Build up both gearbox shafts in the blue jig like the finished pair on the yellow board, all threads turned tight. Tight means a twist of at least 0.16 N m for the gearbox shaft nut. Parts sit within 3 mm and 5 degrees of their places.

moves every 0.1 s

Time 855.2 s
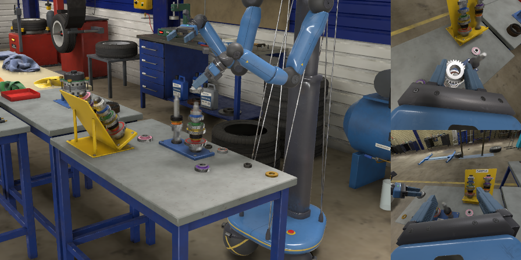C517 R474577892449531420416500554094e558618931 L498617808426567507510500600043e608612832

hold
hold
hold
L499507501500501500500
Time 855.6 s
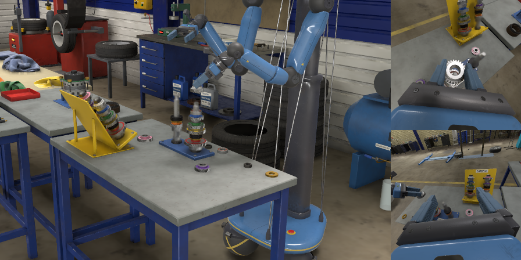C517 R475577892449531420416500554094e558618931 L498617808426567507510500600043e609612832

L499514505
L500518506500501501500
L500518505500501501500
L500513503500501500500
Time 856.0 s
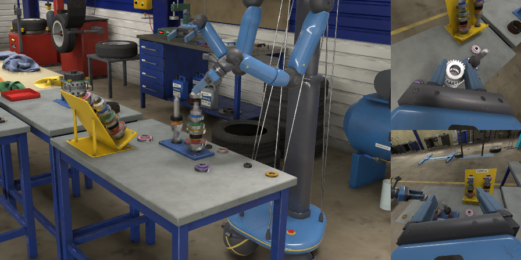C517 R475577893449531420416500554094e558618931 L498625810426567508511500599043e611613834

L500508501
L500503500
hold
hold
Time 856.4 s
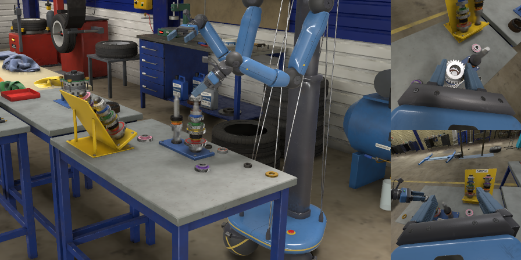C517 R474577892449531420416500554094e558618931 L498627810426567509512500599043e611613834

hold
hold
hold
L500498501
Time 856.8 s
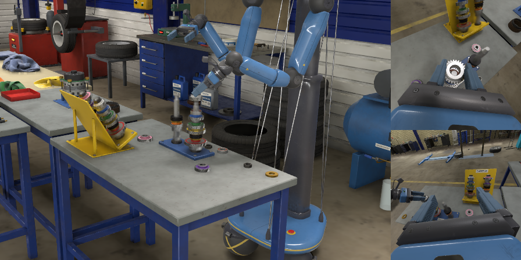C517 R475577893449531420416500554094e558618931 L498627810426567509512500599043e611613834

hold
hold
hold
L501504501
L502510501
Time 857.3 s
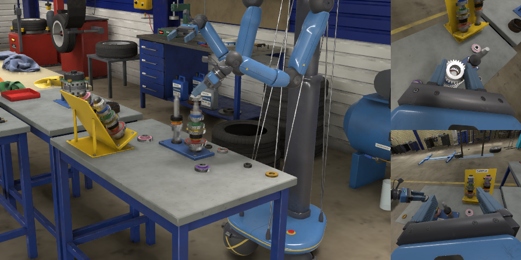C517 R475577893449531420416500554094e558618931 L498628810426567509512500599043e611613834

L502513501
L501513501
L500512500
L501513500
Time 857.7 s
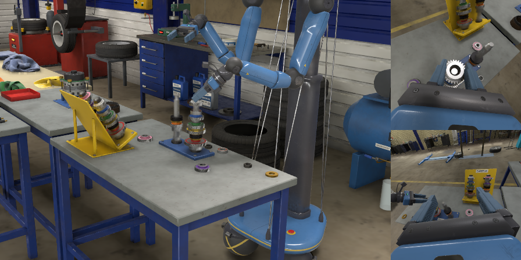C517 R475577892449531420416500554094e558618931 L498634811426567509512500599043e613614835

L501513500
L501513500
L500509500
L500506500500500500512
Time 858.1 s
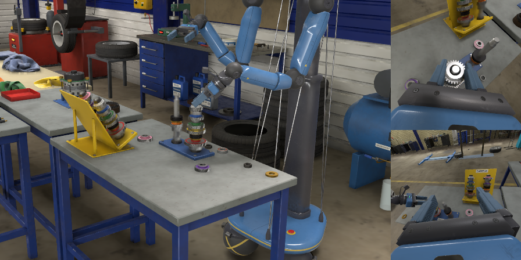C517 R475577893449531420416500554094e558618931 L498640811426567509512500599043e614614835

hold
hold
hold
hold
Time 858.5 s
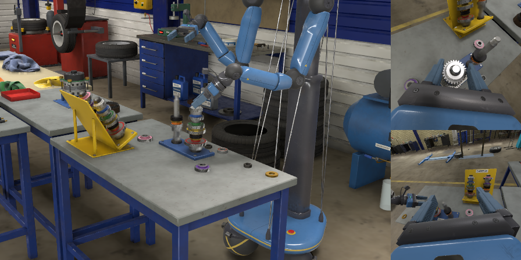C517 R475577893449531420416500554094e558618931 L498640811426567509512500599055e614614835

hold
L507495500
L512490499
L516485498
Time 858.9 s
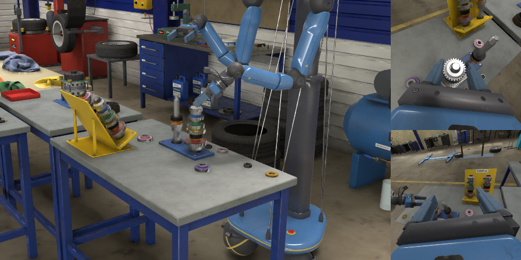C517 R475577893449531420416500554094e558618931 L500638810426567509512500599055e616615836

L518485497
L520494493499501497500
L520504489497501494500
L524514484496501491500
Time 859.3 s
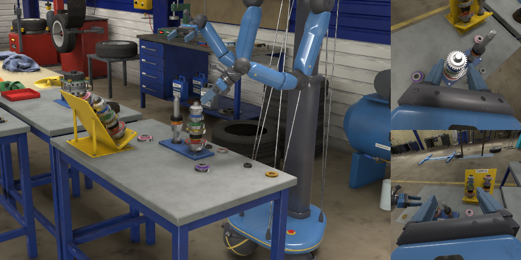C517 R475577893449531420416500554094e558618931 L509635808429570508512501599055e620616836

L529521479496501488500
L532527475496501485500
L533530474496501484495
L533532473496500484500
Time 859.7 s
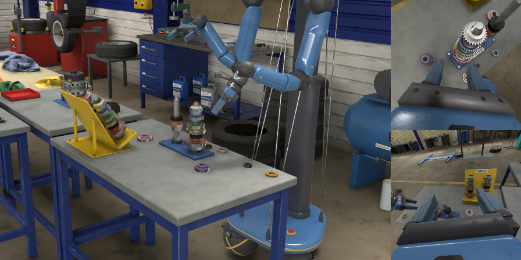C517 R475577893449531420416500554094e558618931 L522647798445584505515504599055e621616835

L532534474497500484500
L532535475498500484500
L531535475498500484500
L531535475498501485500
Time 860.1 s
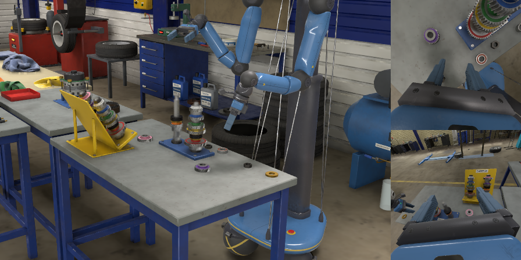C517 R475577893449531420416500554094e558618931 L536662786467594502516504599050e621615832

L531535476498502485500
L530536478498502485500
L529536479498502486500
L526533481499503488500
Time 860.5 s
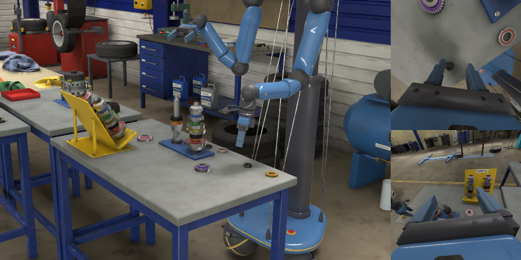C517 R475577893449531420416500554094e558618931 L550678776488599500520502598050e618614827

L522530485499504490500
L515525490499503493500
L510519495499502496500
L504512497
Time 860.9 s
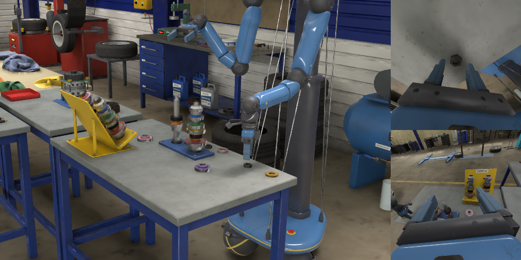C517 R475577892449531420416500554094e558618931 L557690772499600500524500597050e615612824

L501507500500500499500
L500503501
hold
hold
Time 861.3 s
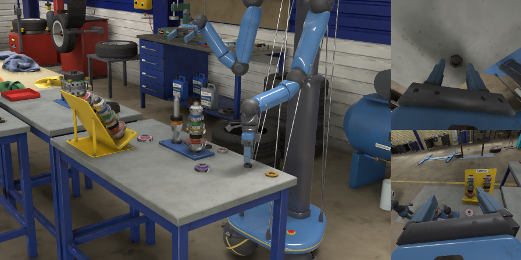C517 R475577893449531420416500554094e558618931 L557692772500600500524500597050e615612823

L500506500
L500513501500499501500
L500515501
L500513500
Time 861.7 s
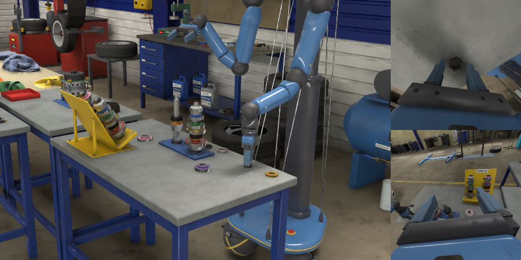C517 R475577893449531420416500554094e558618931 L557696772500600500524500597050e614611822

L499509500
L500505500
L500502500
hold
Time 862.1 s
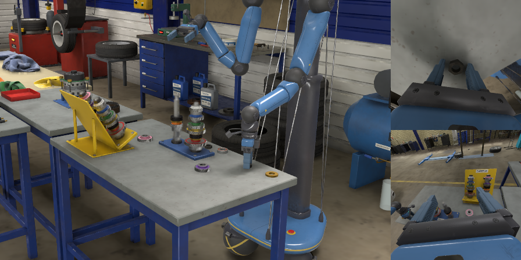C517 R475577893449531420416500554094e558618931 L557699772500600500524500597050e613611821

hold
L500500500500500500460
L500500500500500500460
L500500500500500500460
L501500500500500500460
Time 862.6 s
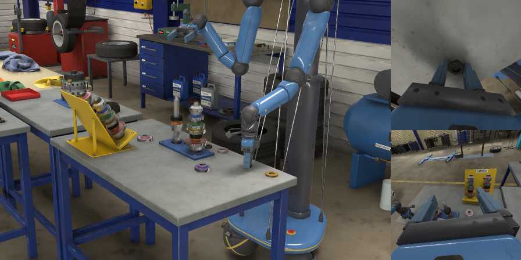C517 R475577893449531420416500554094e558618931 L557699772499600500524500597039e613611821

L501500500500500500468
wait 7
L500500500
hold
hold
L500493500
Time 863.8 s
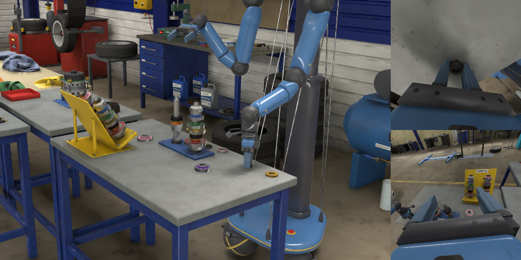C517 R475577893449531420416500554094e558618931 L557699772500600500524500597031e613611821

L499484501
L495478502500501500500
L489474505500502500500
L482469509500503499500
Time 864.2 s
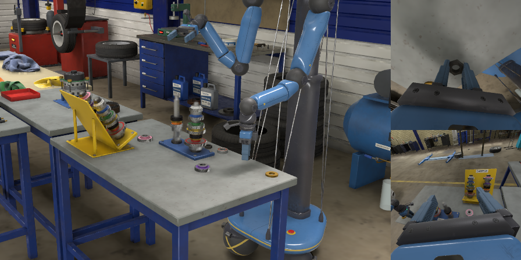C517 R475577893449531420416500554094e558618931 L554689773500600500526500597031e614612823

L477465512500504499500
L473463514500504500500
L471462516500505500500
L471462517501506500500
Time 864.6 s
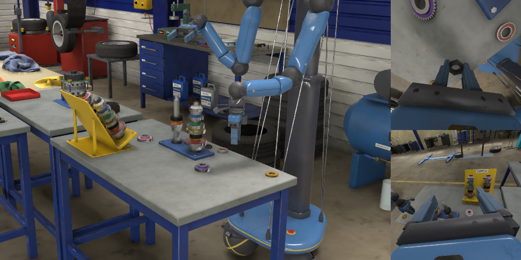C517 R475577893449531420416500554094e558618931 L542672780500600499533500595031e609610824

L471462518501506500500
L470463519500506500500
L470464519500507500500
L471464520500507500500
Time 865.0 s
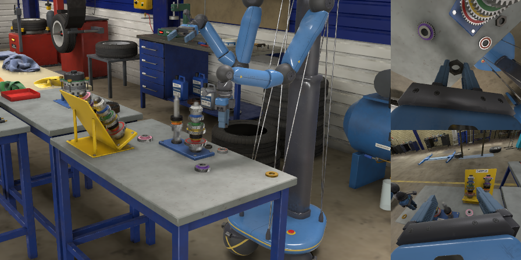C517 R475577893449531420416500554094e558618931 L529656788500600500542500591031e601607825

L470464521500507500500
L470465522500508500500
L470466522501508500500
L469467523501508500500
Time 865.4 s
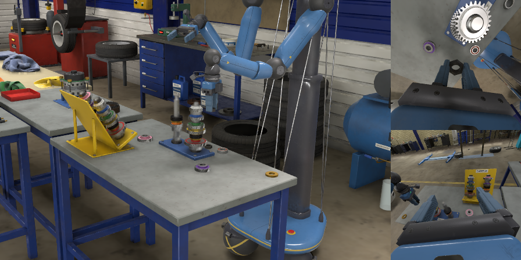C517 R475577893449531420416500554094e558618931 L515641797500600500552500585031e590600825

L469469525500509501500
L471476525500509501500
L474483523500508500500
L479491518500507500500
